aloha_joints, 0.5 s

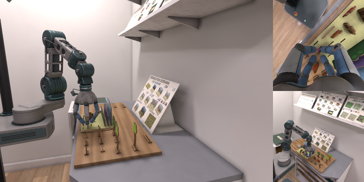R joints -37 96 3 127 2 49 -50, 336 -157 75, -1 -2 -100, 98 -18 -1, 24, tips 0 -22 157, 22 0 157, 0 22 157, -22 0 157. Torso joints 570. Base. Camera 200 -1030 410, 42 88 -20, 90 -43 1
[-0.644, 1.679, 0.046, 2.222, 0.030, 0.860, -0.880, 0.15, 0.000, -0.022, 0.157, 0.022, 0.000, 0.157, 0.000, 0.022, 0.157, -0.022, 0.000, 0.157, 0.570, 0.000, 0.000, 0.000]

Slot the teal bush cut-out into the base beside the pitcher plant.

[-0.481, 1.663, 0.066, 2.059, 0.024, 1.012, -0.703, 0.17, 0.000, -0.024, 0.157, 0.024, 0.000, 0.157, 0.000, 0.024, 0.157, -0.024, 0.000, 0.157, 0.570, 0.000, 0.000, 0.000]
